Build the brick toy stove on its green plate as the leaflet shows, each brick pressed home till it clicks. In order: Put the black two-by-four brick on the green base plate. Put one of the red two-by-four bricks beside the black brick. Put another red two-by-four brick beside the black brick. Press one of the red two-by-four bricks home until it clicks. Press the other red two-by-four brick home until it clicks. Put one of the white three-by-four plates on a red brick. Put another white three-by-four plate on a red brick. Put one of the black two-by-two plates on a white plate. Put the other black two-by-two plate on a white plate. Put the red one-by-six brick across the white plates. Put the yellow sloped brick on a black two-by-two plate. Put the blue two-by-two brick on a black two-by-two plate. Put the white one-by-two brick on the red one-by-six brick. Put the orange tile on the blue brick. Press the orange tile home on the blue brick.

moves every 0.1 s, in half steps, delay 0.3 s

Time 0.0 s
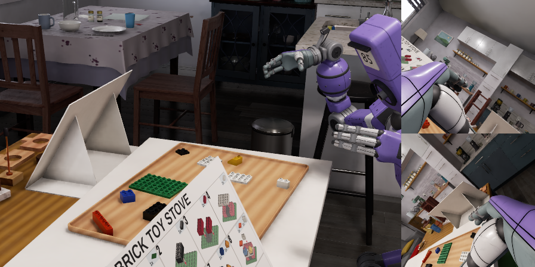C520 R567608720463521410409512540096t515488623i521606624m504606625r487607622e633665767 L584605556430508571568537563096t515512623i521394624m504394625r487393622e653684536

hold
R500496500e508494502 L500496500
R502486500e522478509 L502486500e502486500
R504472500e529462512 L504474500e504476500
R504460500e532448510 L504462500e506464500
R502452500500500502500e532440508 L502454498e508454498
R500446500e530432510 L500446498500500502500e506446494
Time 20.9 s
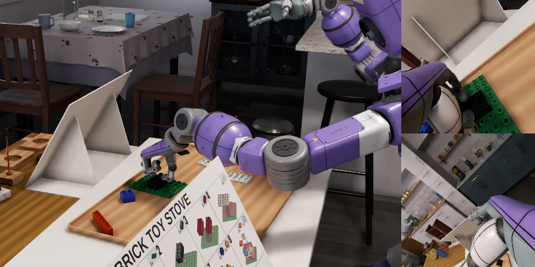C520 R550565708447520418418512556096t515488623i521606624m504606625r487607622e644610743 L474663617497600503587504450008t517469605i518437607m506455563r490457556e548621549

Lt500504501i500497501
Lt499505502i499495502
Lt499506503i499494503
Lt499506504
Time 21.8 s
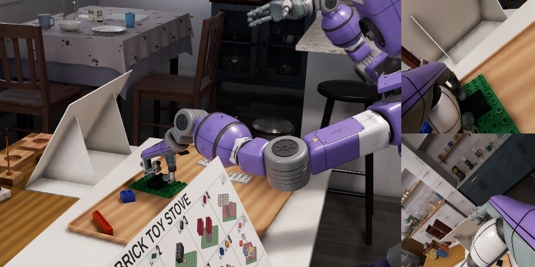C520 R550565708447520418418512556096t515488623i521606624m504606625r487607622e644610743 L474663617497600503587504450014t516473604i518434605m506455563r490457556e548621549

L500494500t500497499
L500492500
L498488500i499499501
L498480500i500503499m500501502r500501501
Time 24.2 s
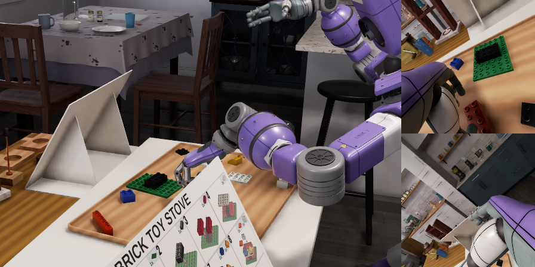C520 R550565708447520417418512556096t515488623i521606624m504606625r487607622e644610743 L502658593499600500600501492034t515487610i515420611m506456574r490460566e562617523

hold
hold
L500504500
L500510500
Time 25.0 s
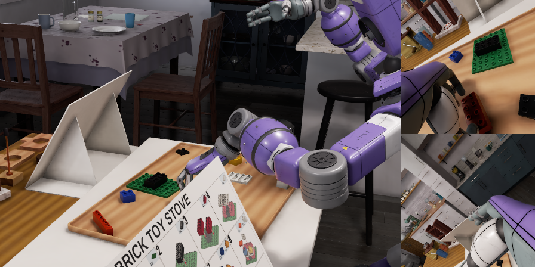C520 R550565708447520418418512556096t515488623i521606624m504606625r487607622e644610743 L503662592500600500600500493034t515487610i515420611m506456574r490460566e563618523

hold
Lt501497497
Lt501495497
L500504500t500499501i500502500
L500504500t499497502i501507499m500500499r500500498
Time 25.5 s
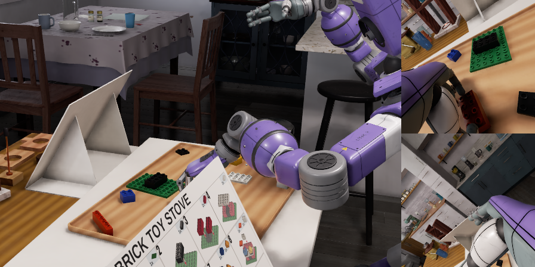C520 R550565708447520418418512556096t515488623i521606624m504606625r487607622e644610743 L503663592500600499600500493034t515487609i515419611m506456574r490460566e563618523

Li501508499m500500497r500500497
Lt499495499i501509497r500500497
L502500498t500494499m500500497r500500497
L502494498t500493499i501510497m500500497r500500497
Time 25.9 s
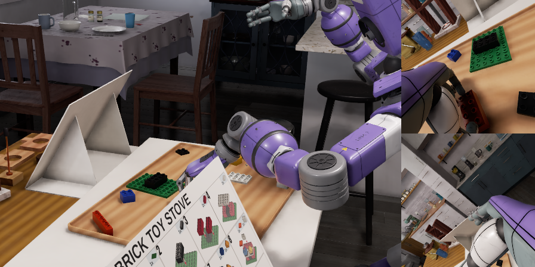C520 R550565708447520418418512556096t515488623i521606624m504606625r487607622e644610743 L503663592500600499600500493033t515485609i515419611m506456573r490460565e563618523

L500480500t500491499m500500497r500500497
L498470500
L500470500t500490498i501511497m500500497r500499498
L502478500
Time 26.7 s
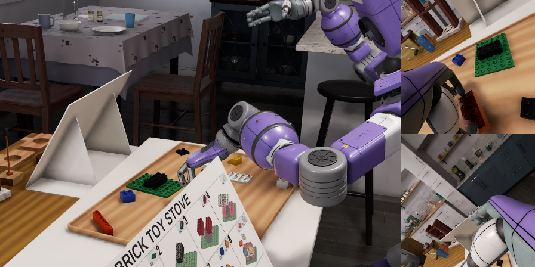C520 R550565708447520418418512556096t515488623i521606624m504606625r487607622e644610743 L503657592500600499600500493033t515486609i515420610m506456566r490459559e562616523

L500500502500498500500
L496496504500494500500
L492490508500490500500
L487490511500482500500
L483492515500476500500
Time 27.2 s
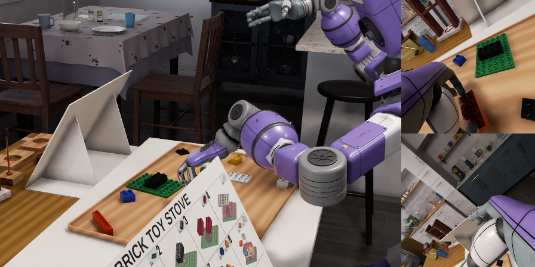C520 R550565708447520418418512556096t515488623i521606624m504606625r487607622e644610743 L503656592500600499600500493034t515486609i516420610m506455564r490458556e562616523

L479494519500472500500
L479496523498468500500e467502550
L477498523498464500500
L477496523500464500500
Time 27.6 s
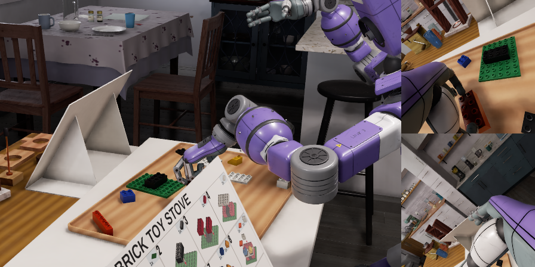C520 R550565708447521418418512556096t515488623i521606624m504606625r487607622e644610743 L501654594500600500600500506034t515486609i516420610m506455564r490458556e558617528

L477500523500466500500
L475500523498466500500
L477502523498466500500
L477500523500464500500
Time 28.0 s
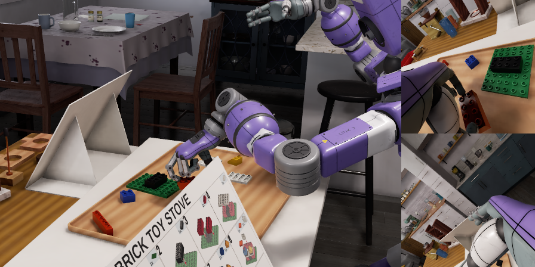C520 R550565708447521418418512556096t515488623i521606624m504606625r487607622e644610743 L496654599501600500595499532034t515486609i516420610m506455564r490458556e552618540

L477502523500464500500
L477504521500466500500
L477504523500466500500
L475504523500466500500
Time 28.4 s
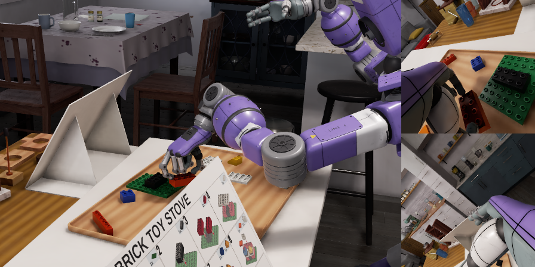C520 R549565708447521418418512556096t515488623i521606624m504606625r487607622e644610743 L490654604502600500583498556034t515486609i516420610m506455564r490458556e547619553

L477506523498466500500
L479510521498466500500
L481514517500472502500
L485518513500480500500
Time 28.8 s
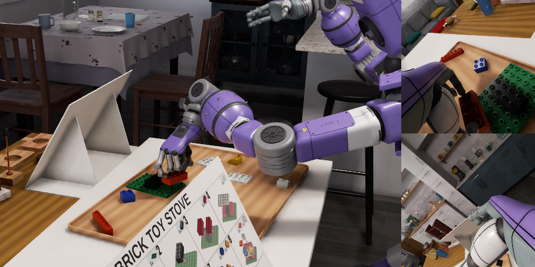C520 R550565708447521418418512556096t515488623i521606624m504606625r487607622e644610743 L485655609502600501565498576034t515486609i516420610m506455564r490458556e544619567

L492516508500490500500
L498514504
hold
hold
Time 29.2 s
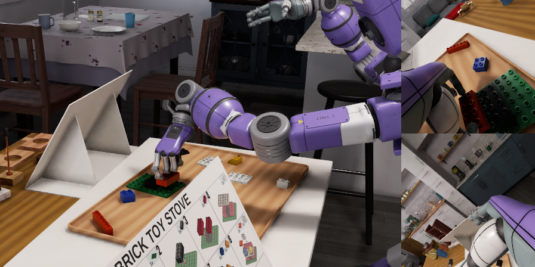C520 R549565708447521418418512556096t515488623i521606624m504606625r487607622e644610743 L481658613503600501548498588034t515486609i516420610m506455564r490458556e543617580

hold
L496502500
L494502500500498500500
hold
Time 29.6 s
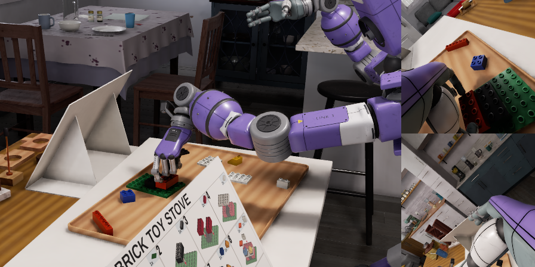C520 R550565708447520418418512556096t515488623i521606624m504606625r487607622e644610743 L480659613503600501546498589034t515486609i516420610m506455564r490458556e544617582

L500502500
L500504500
L500506500
L500506500e498498496
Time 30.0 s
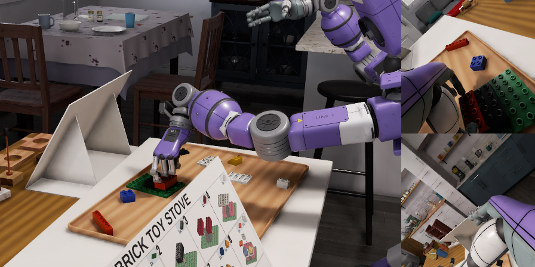C520 R549565708447520418418512556096t515488623i521606624m504606625r487607622e644610743 L480660613503600501546498589034t515486609i516420610m506455564r490458556e544617583

L500506500e498496496
L500506500
hold
hold
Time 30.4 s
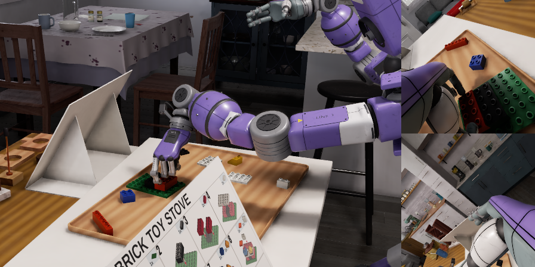C520 R550565708447520418418512556096t515488623i521606624m504606625r487607622e644610743 L480661614502600501546498589034t515486609i516420610m506455564r490458556e544617582

L500502500
L500498500
L502496502
hold
L502502500
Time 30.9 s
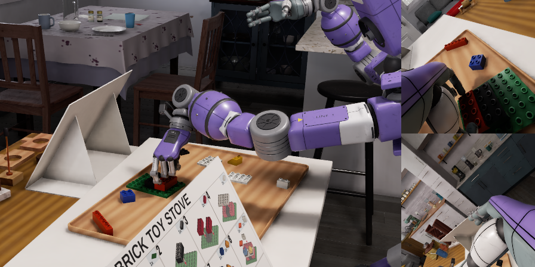C520 R550565708447520418418512556096t515488623i521606624m504606625r487607622e644610743 L480661614503600501546498589034t515486609i516420610m506455564r490458556e543617582

L500504500
L500506500
L500506500
hold
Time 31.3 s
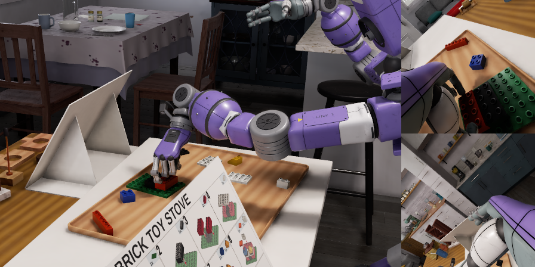C520 R550565708447520418418512556096t515488623i521606624m504606625r487607622e644610743 L480660614502600501546498589034t515486609i516420610m506455564r490458556e543617582

hold
L500510500
L502514500
L502522498
L502528498
L502528498498500500500
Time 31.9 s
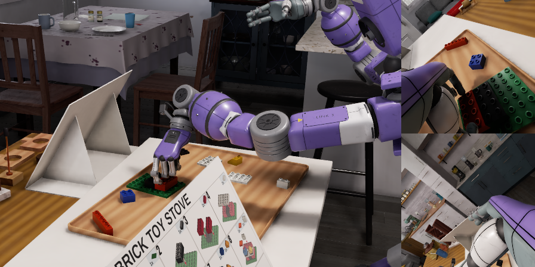C520 R550565708447520418418512556096t515488623i521606624m504606625r487607622e644610743 L480661614502600501546498589034t515486609i516420610m506455564r490458556e543617582

L502530498
L504530496506500494500
L504530494515500491500
L500530498513500491500
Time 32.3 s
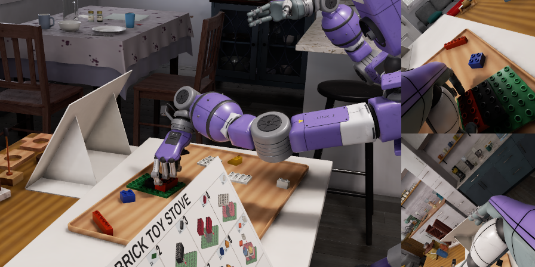C520 R550565708447520418418512556096t515488623i521606624m504606625r487607622e644610743 L480662614501600501546499589034t515486608i516419609m506455564r490458556e544618582

L498530502504500494500
L500528502490500501500
L504526502482500507500
hold
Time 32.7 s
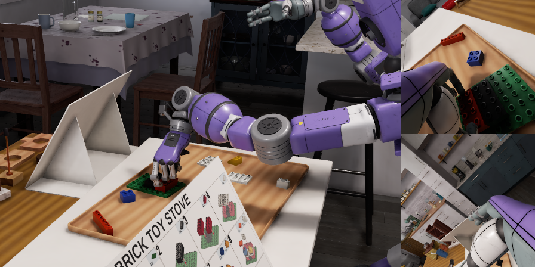C520 R550565708447520418418512556096t515488623i521606624m504606625r487607622e644610743 L480662614504600508546491589034t515486608i516419608m506455564r490458556e544618580

L502528496500500498500
L502528494502500496500
hold
hold
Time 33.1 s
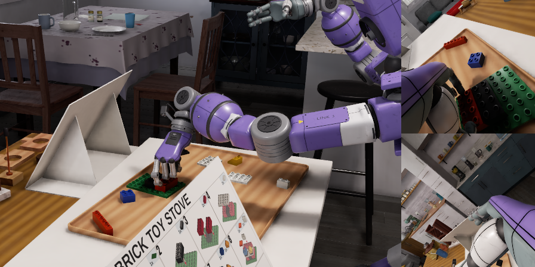C520 R550565708447520418418512556096t515488623i521606624m504606625r487607622e644610743 L480662614501600501546498589033t514484607i516418610m506455564r490458556e544618582

L504530498494500500500
L506532500
L506534496502498496500
L506534494513498491500
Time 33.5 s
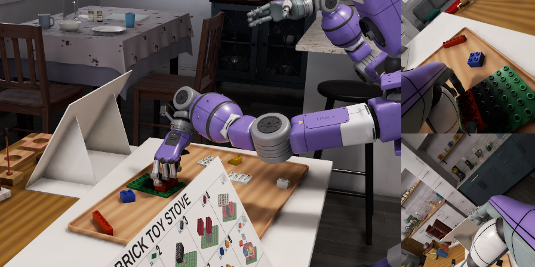C520 R550565708447520418418512556096t515488623i521606624m504606625r487607622e644610743 L480662614502600503546496589033t514485607i516418609m506455564r490458556e544618581

L502534496511500491500
L500534502
L502532502490500501500
L506530502480500507500
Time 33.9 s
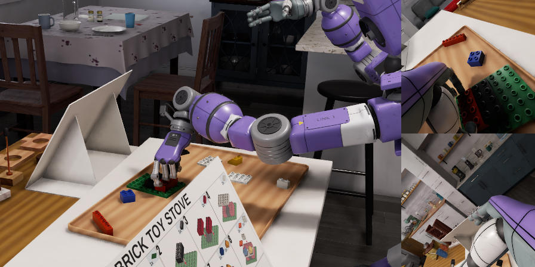C520 R550565708447520418418512556096t515488623i521606624m504606625r487607622e644610743 L480662614503600507545492589033t515485607i516418609m506455564r490458556e544619580

L506532500488500503500
L504532496500500498500
L504532496502500496500
hold
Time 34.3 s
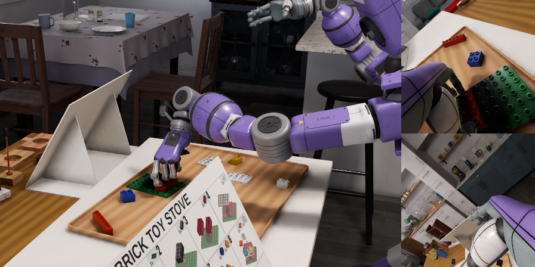C520 R550565708447520418418512556096t515488623i521606624m504606625r487607622e644610743 L480662614502600502545497589033t514484607i516418610m506455564r490458556e544618582

L504532498
hold
hold
L504532498494500500500
L506534498
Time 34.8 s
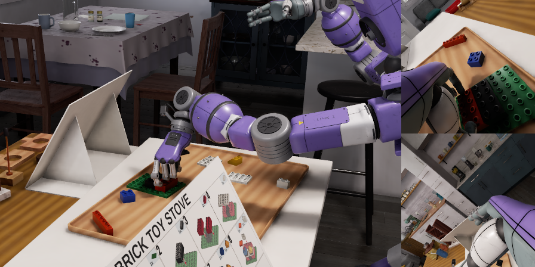C520 R550565708447520418418512556096t515488623i521606624m504606625r487607622e644610743 L480662614502600503545496589033t515484607i516418609m506455564r490458556e544619582

L506534496502500496500
L506534494513500491500
L504534498511500491500
L500534502502500494500
L504532504490500501500
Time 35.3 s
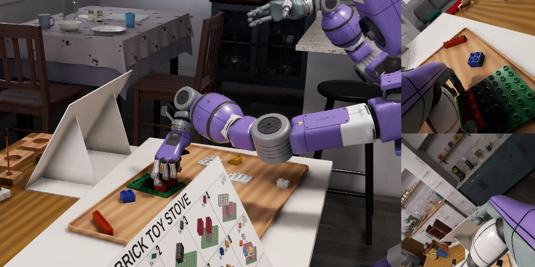C520 R550565708447520418418512556096t515488623i521606624m504606625r487607622e644610743 L480662614502600504545496589033t515484607i516417609m506455564r490458556e544619581

L506530502482500507500
L506532500
L506532498498500498500
L504532496502500496500
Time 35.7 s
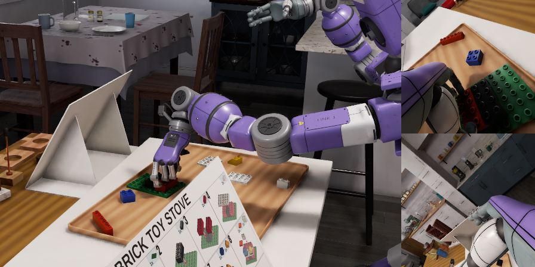C520 R550565708447520418418512556096t515488623i521606624m504606625r487607622e644610743 L480662614504600506545493589033t514485607i516418609m506455564r490458556e544619581

hold
hold
L504524498t501493501i501511499m500500499r500499499
L502518500t500498500i500504500r500499500e498498502
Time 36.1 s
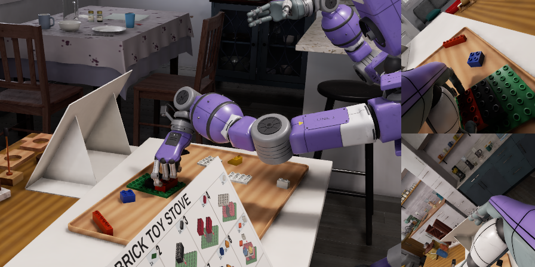C520 R550565708447520418418512556096t515488623i521606624m504606625r487607622e644610743 L480662614502600504545496589033t515484607i516417609m506455564r490458556e544619582

L500510500t500501501i500500501m500500501r500501500
L500502500t500502502i500498503m500500501r500501501
L500492500t499502502i500497504
L500486502t499503505i500497505
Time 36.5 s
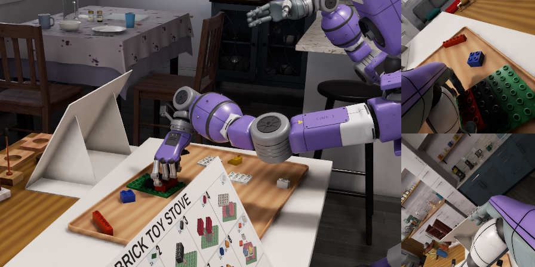C520 R550565708447520418418512556096t515488623i521606624m504606625r487607622e644610743 L480662614502600503545496589033t515484607i516417609m506455563r490457556e544618582

L500482500t499503505i500498504
L500484500t499503504i500499502
L500482500t500504504
L500478500t501502502i500501500m500501504r500501504
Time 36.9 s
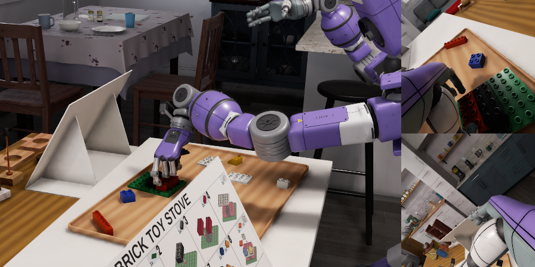C520 R550565708447520418418512556096t515488623i521606624m504606625r487607622e644610743 L480660614503600503545496589037t514487611i516414614m506455564r490458557e543617582

L500484500i499502500m500501507r500501505
Lm500501507r500502506
Li500502500m500500506r500501505
Lr500500504
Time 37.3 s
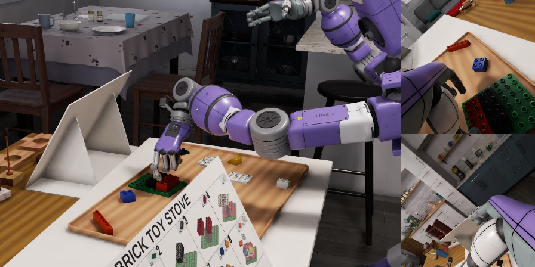C520 R550565708447520418418512556096t515488623i521606624m504606625r487607622e644610743 L480656614503600503545496589041t514490615i516414616m506456566r490459559e543615581

L500498498t500498496i500504496m500500502
L506492492500504500500t502492491i501509492m500500501
L511486485500510500500t502489492i501512493r500500501
L520486473500518500500t502490495i502510496
